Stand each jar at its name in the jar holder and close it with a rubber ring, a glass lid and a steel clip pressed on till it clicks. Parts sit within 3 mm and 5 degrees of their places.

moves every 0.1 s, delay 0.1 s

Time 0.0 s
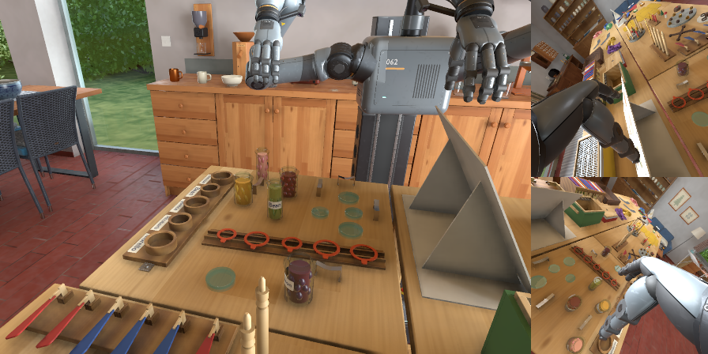C525 R505530477500600499490499400096t517487622i529606624m506607625r482607621e495542567 L597529416500600500510500600096t517513622i529394623m506393625r482393621e683501466

hold
B500500503
B500500509
B500500520
R501500499 L502500500 B500500531
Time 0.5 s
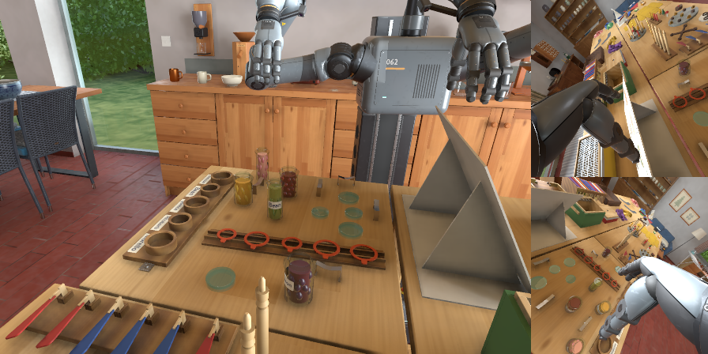C525 R506530475500600499492499400096t517487622i529606624m506607625r482607621e495542566 L599529416501600500508500600096t517513622i529394623m506393625r482393621e684501466

B500500540
B500500547
B500500554
R501500500 L501500500 B500500562
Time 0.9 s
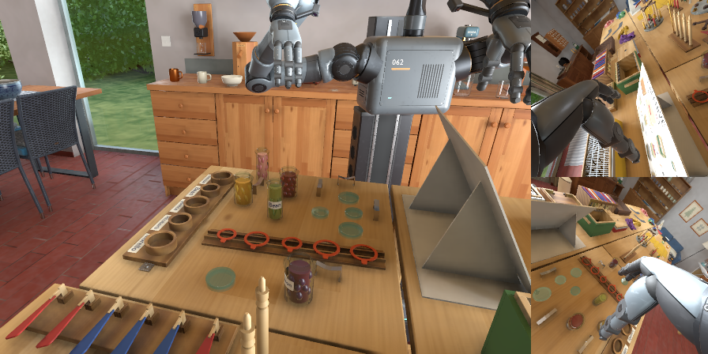C525 R518530461500600499504499400096t517487622i529606624m506607625r482607621e495542552 L618529414501600500495500600096t517513622i529394623m506393625r482393621e694501474

B500500568
B500500573
B500500577
R501499500 B500500580
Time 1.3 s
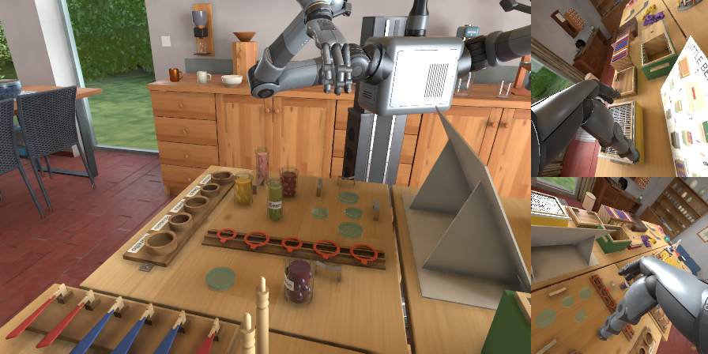C525 R541530442500600500525500403096t517487622i529606624m506607625r482607621e500542527 L649529417501600500475500597096t517513622i529394623m506393625r482393621e711501490

B500500582
L500499501 B500500583
B500500581
B500500580
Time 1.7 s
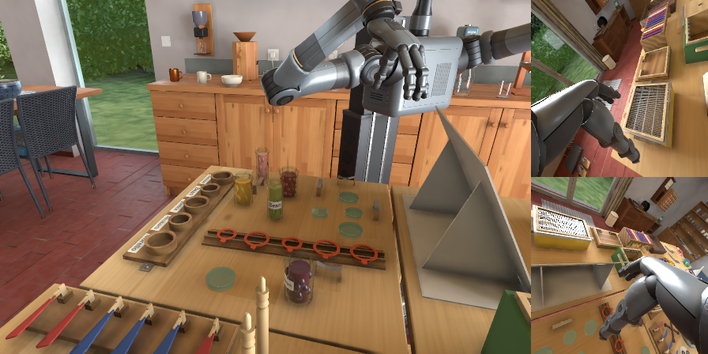C525 R573530426500600500547500412096t517487622i529606624m506607625r482607621e511542499 L683529428501600500452500588096t517513622i529394623m506393625r482393621e725501514

B500500577
B500500572
B500500567
B500500562
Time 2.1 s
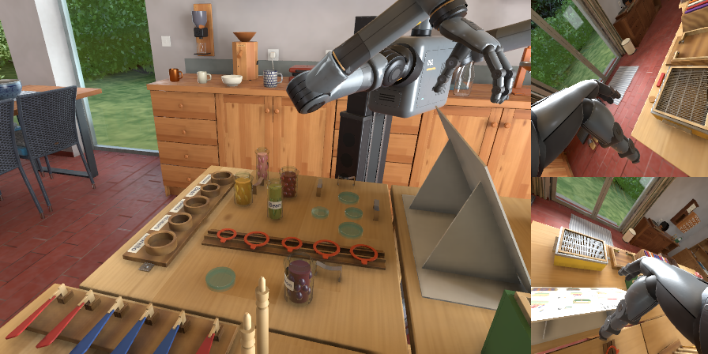C525 R605530418500600500566500425096t517487622i529606623m506607625r482607621e529542475 L712529445500600500434500575096t517513622i529394623m506393625r482393621e733501539

B500500553
R499500500 L499500500 B500500545
R498500500 L499500499 B500500536
B500500528
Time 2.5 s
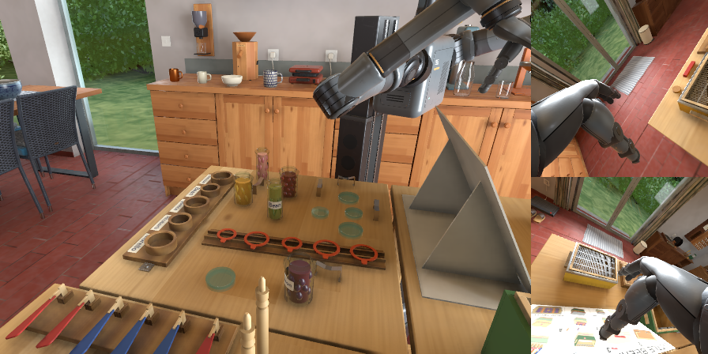C525 R627530418500600500577500436096t517487622i529606623m506607625r482607621e545542461 L729529460500600500423500564096t517513622i529394623m506393625r482393621e736501558

B500500518
R499500500 L499500499 B500500509
R498500500 B495500502
B482500500
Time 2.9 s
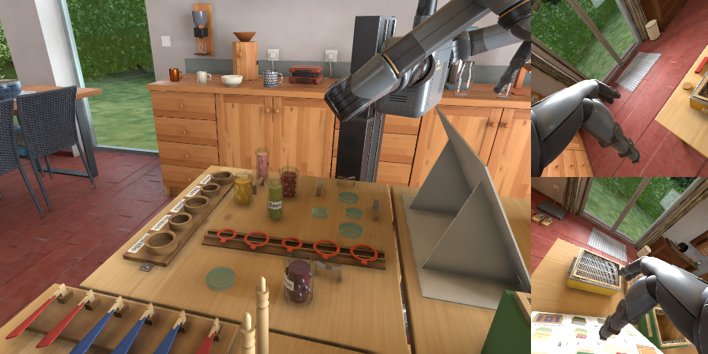C525 R634530418500600500580500440096t517487622i529606623m506607625r482607621e551542456 L734529465500600500420500560096t517513622i529394623m506393625r482393621e736501564

L497498501 B467500499
B454500500
B446500500
B444500500
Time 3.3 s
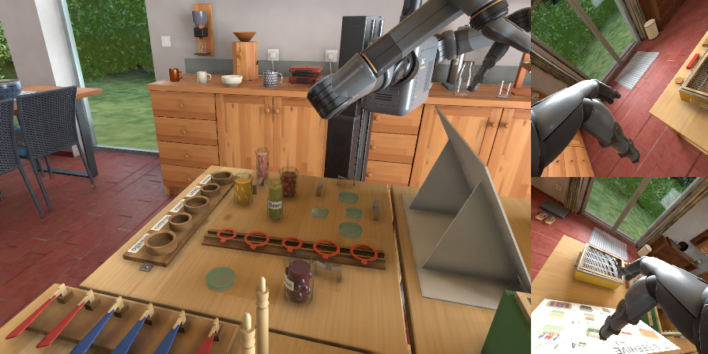C525 R621530427500600500580500440096t517487622i529606623m506607625r482607621e541542464 L721529474500600500420500560096t517513622i529394623m506393625r482393621e725501572

B447500500
B455500500
B467500501
B482500501
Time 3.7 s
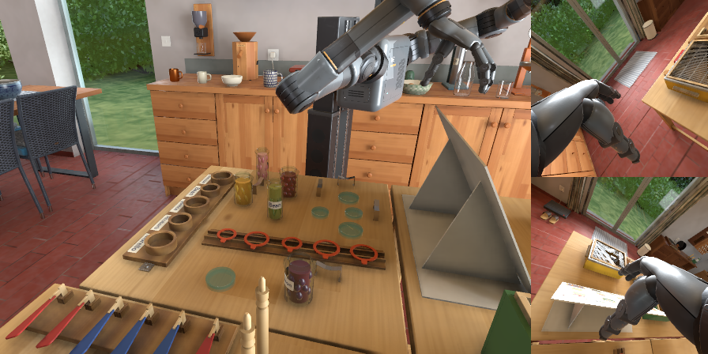C525 R603530441501600499580499440096t517487622i529606623m506607625r482607621e523542478 L703528488501600500420501560096t517513622i529394623m506393625r482393621e707501585

B495500497
B501500487
B502500474
B500500460
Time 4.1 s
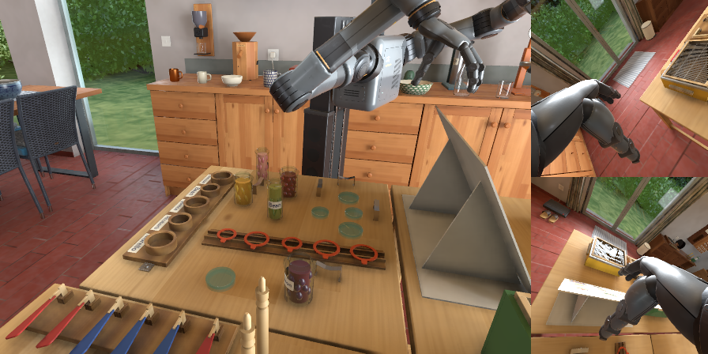C525 R599530441500600500579500438096t517487622i529606623m506607625r482607621e518542481 L700529487500600500421500561096t517513622i529394623m506393625r482393621e704501587

R495499501 L495498500 B500500449
B500500439
R498500500 B500500433
L501501499 B499500427
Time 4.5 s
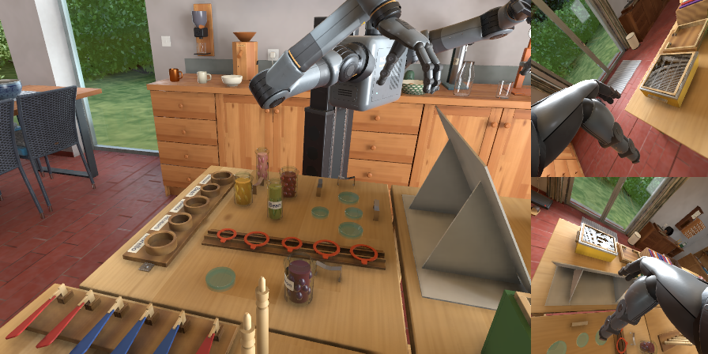C525 R575530442500600500568499427096t517487622i529606623m506607625r482607621e504542492 L682528470501600500432500573096t517513622i529394623m506393625r482393621e703501570

B500500424
B500500422
B500500422
B500500426
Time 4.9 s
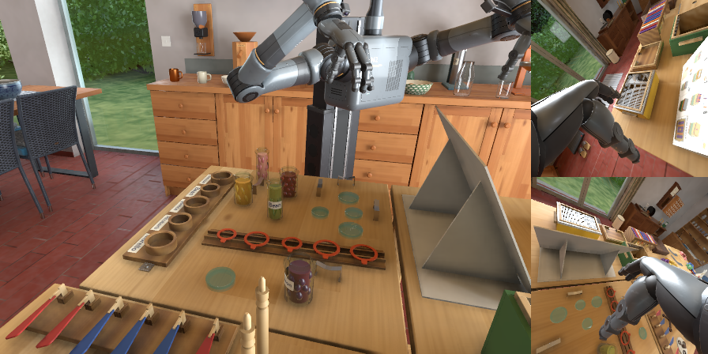C525 R543530449500600500549500413096t517487622i529606623m506607625r482607621e485542514 L653529452501600500450500587096t517513622i529394623m506393625r482393621e696501546

B500500432
B500500439
B500500448
B500500459
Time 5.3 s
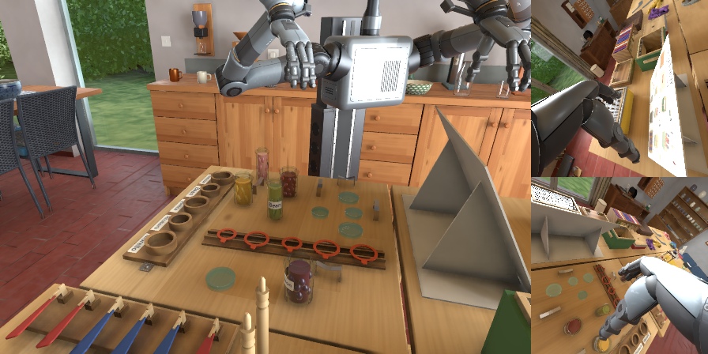C525 R517530461500600499531499405096t517487622i529606623m506607625r482607621e473543537 L626529442501600500468500595096t517513622i529394623m506393625r482393621e686501524

R501500500 L502500500 B500500471
R502500500 B500500484
R503499499 L503500500 B503500495
B514500501
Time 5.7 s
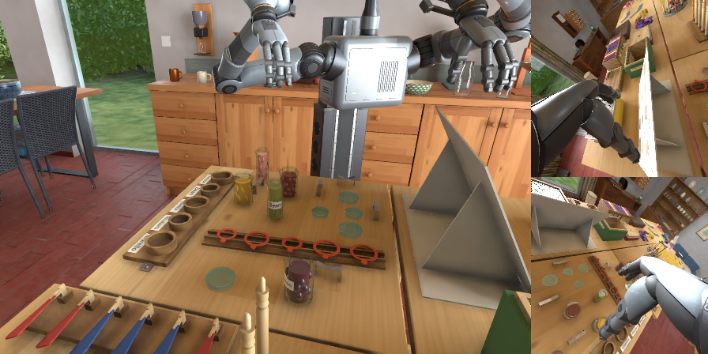C525 R508530467500600499524499403096t517487622i529606623m506607625r482607621e469543549 L615529440501600500476500597096t517513622i529394623m506393625r482393621e680501515

B529500502
L502503495 B540500501
B541500501
B533500501
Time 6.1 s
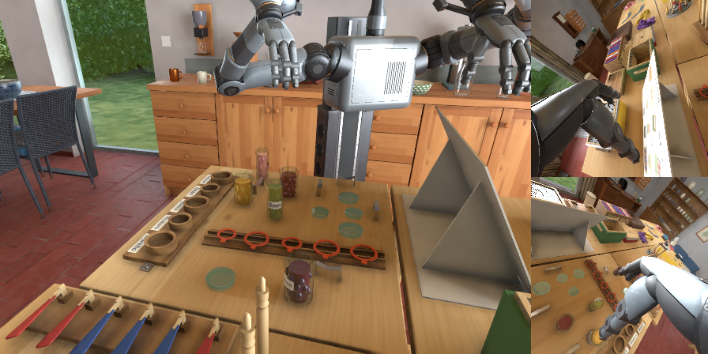C525 R512530454500600499524499403096t517487622i529606623m506607625r482607621e471542538 L619529428501600500476501597096t517513622i529394623m506393625r482393621e683501505

B519500500
hold
R498497509
hold
